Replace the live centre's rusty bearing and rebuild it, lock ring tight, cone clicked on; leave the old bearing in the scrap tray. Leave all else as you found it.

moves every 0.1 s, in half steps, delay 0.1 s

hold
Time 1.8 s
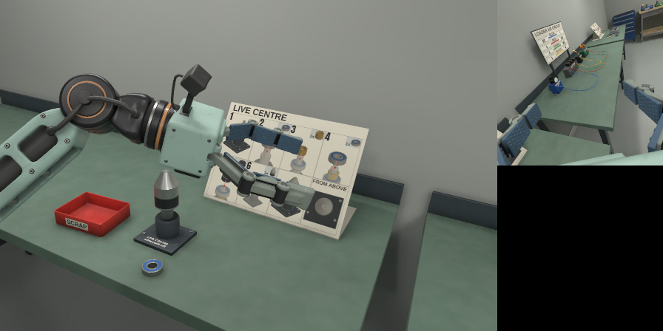C524 R522554368596526497496505400138e399591331

Re504510509
Re510522520
Re513534527
hold
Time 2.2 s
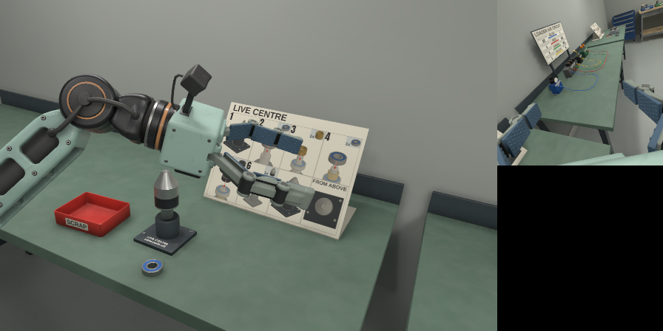C524 R522553368596526497496505400138e400593333

hold
hold
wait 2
B500503503
B500508508
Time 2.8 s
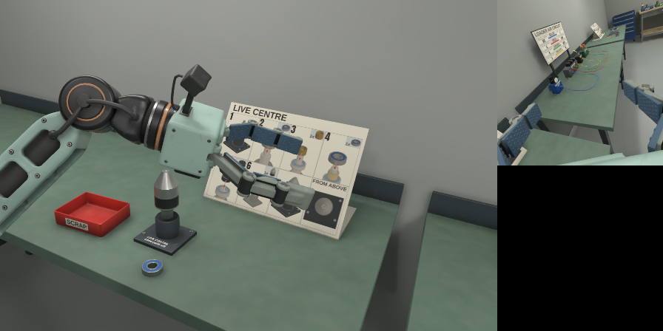C524 R522553368596526497496505400138e401596335

B500514513
B500519518
B501524522
B501528526
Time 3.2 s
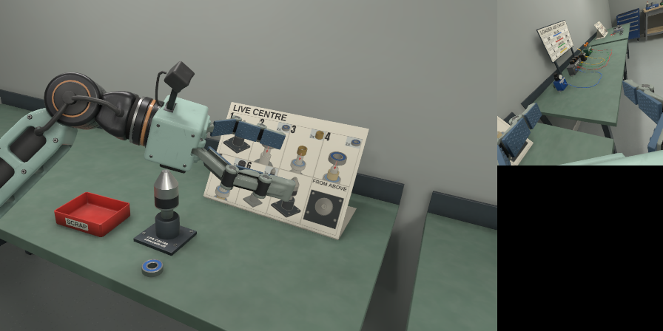C524 R515553374596526501499506400138e396596336

B500531529
B500534532
B500535534
B500536535
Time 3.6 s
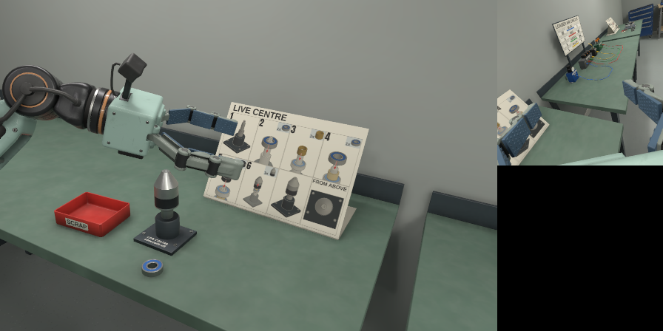C524 R497553388596526509508506400138e381596340

B500536534
B500536534
B500534533
B500531530
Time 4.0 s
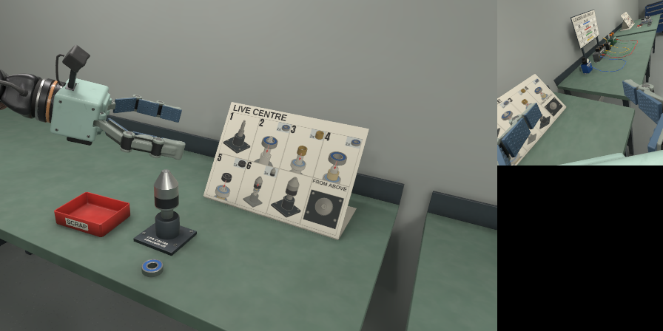C524 R474553402595526519518505402138e364596342

B500528526
B500524523
B500520519
B500515514
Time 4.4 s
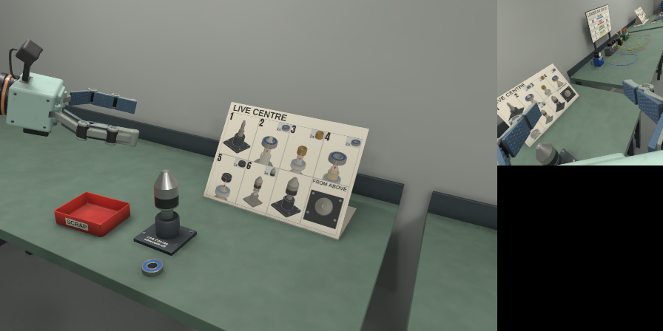C524 R455553412593526527526505404138e350596343

B500509509
hold
hold
hold
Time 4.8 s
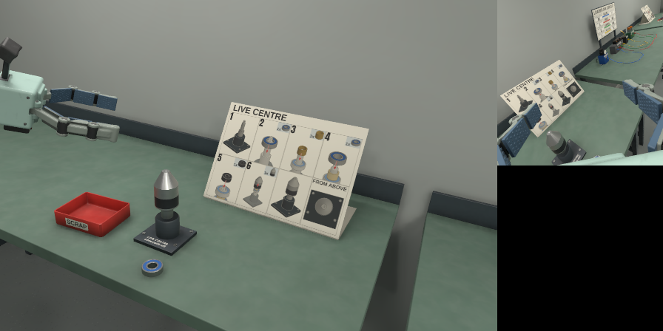C524 R448553414592526530529505405138e345596342

hold
hold
R500498500
R500488500e500488500
R500472500e500472500
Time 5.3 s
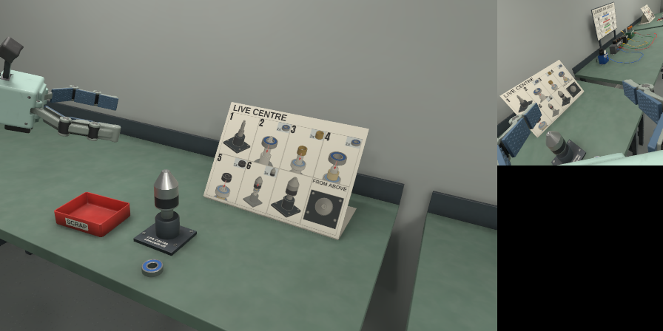C524 R448553414592526530529505405138e345595342

R500458500e500460500
R500450500e502452501
R500452500e502454501
R501460498e500460500
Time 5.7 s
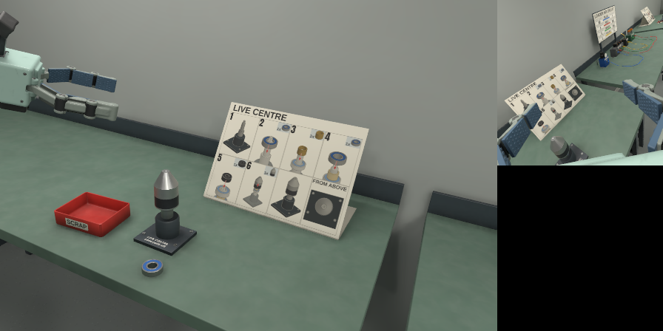C524 R448543414592526530529505405138e345587342

R501462498e498462499
R500460500e498458499
R500456500e500454500
R500454500e500454500
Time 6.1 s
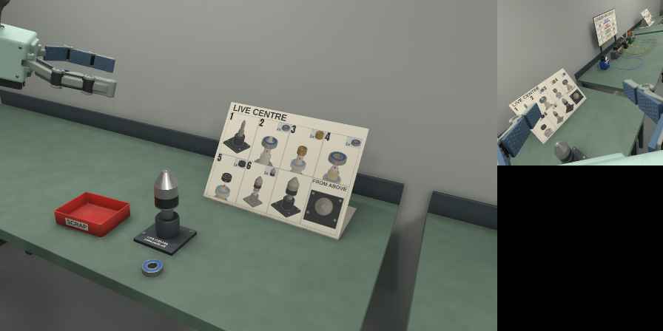C524 R448534414592526530529505405138e345578342

R500454500e500456500
R500460500e500460500
R500472500e498470499
R500486500e497484498
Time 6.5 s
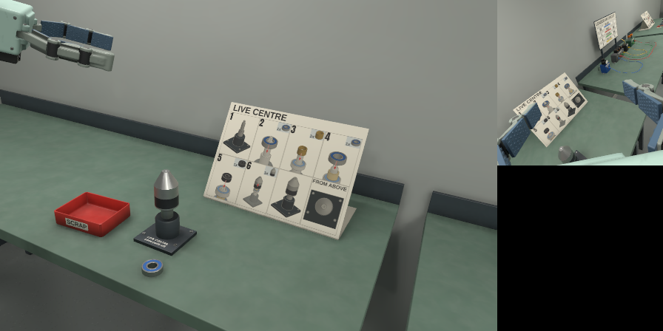C524 R448525414592526530529505405138e345568342

hold
hold
hold
hold
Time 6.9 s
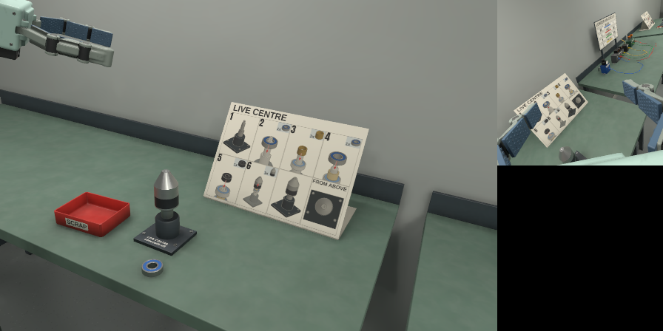C524 R448524414592526530529505405138e345567342

hold
E489499
E466496
E433493
E400489
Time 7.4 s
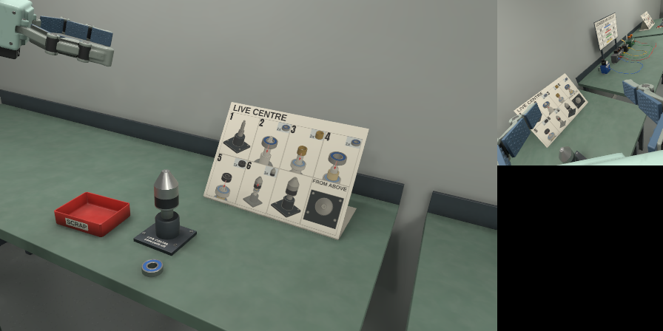C524 R448524414592526530529505405138e345566342

E375487
E360485
E359485
E372486
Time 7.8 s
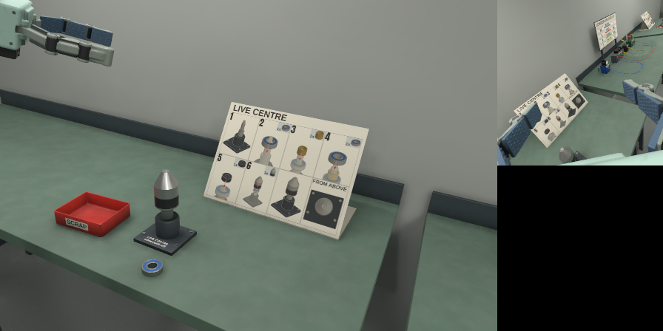C524 R448524414592526530529505405138e345566342

E397489
E432493
hold
hold
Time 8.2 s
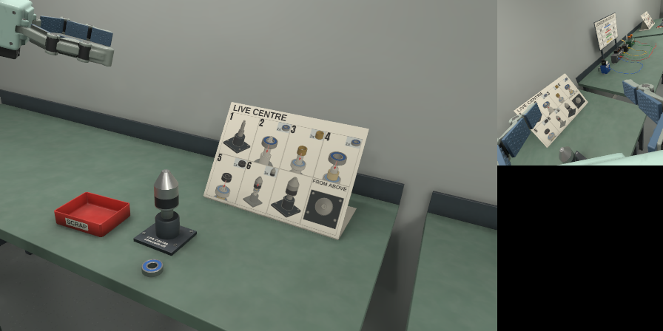C524 R448524414592526530529505405138e345566342

hold
hold
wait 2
R502504503
R505520516494494506500e498470478
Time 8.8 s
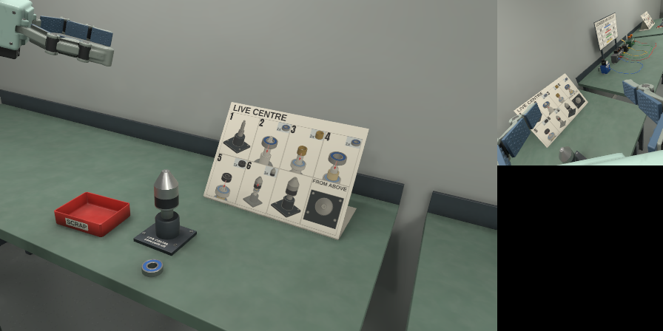C524 R448524414592526530529505405138e345566342

R507540531488486512500e499442459
R508558542485480518500e503442470
R508568549483476519500e510448485
R510574552482476520500e515442491
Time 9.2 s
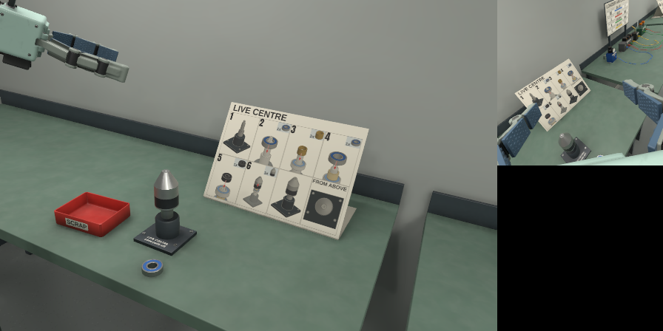C524 R450534421585538536539501408138e345557337

R509574550482476520500
R510572552483476522500e532414491
R508574553483474522500e549390485
R510574552483474522500e570374484
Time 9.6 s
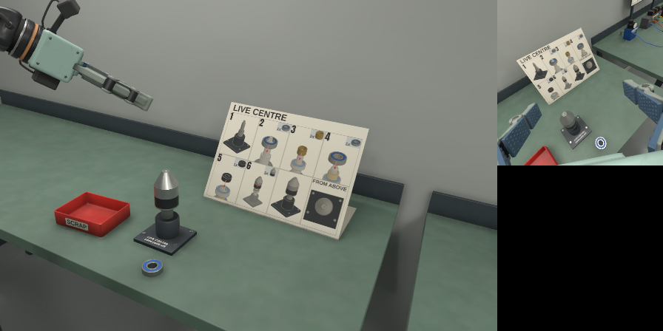C524 R452550433571555544555496417138e350543336

R509574550483476522500e588372492
R510574552483476522500e606378507
R510572552482474520500e621392519
R512574551482474520500e631408532
